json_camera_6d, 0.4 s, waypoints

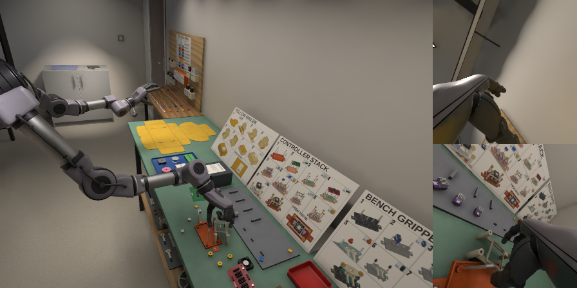R 15 296 926, -6 100 7, 100 6 -6, 39, tips 15 9 125, 24 83 125, 5 43 75, -11 40 67, -27 37 60. L -373 -291 1523, 60 -9 80, -41 82 40, 96, tips 15 12 123, 26 -105 124, 5 -106 125, -16 -106 122, -40 -102 103. Base. Camera 727, 7 -89 -44
{"right": {"position": [0.015, 0.296, 0.926], "rotation": [0.063, -0.065, 0.996, 0.996, 0.062, -0.059], "gripper": 0.039, "thumb": [0.015, 0.009, 0.125], "index": [0.024, 0.083, 0.125], "middle": [0.005, 0.043, 0.075], "ring": [-0.011, 0.040, 0.067], "little": [-0.027, 0.037, 0.060]}, "left": {"position": [-0.373, -0.291, 1.523], "rotation": [0.686, 0.570, -0.452, -0.412, 0.817, 0.404], "gripper": 0.096, "thumb": [0.015, 0.012, 0.123], "index": [0.026, -0.105, 0.124], "middle": [0.005, -0.106, 0.125], "ring": [-0.016, -0.106, 0.122], "little": [-0.040, -0.102, 0.103]}, "base": [0.000, 0.000, 0.000]}

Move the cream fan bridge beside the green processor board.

{"right": {"position": [0.017, 0.310, 0.933], "rotation": [0.063, -0.066, 0.996, 0.996, 0.060, -0.059], "gripper": 0.032, "thumb": [0.015, 0.014, 0.125], "index": [0.024, 0.078, 0.125], "middle": [0.005, 0.043, 0.075], "ring": [-0.011, 0.040, 0.067], "little": [-0.027, 0.037, 0.060]}, "left": {"position": [-0.373, -0.291, 1.523], "rotation": [0.686, 0.570, -0.452, -0.413, 0.816, 0.404], "gripper": 0.096, "thumb": [0.015, 0.012, 0.123], "index": [0.026, -0.105, 0.124], "middle": [0.005, -0.106, 0.125], "ring": [-0.016, -0.106, 0.122], "little": [-0.040, -0.102, 0.103]}, "base": [0.000, 0.000, 0.000]}
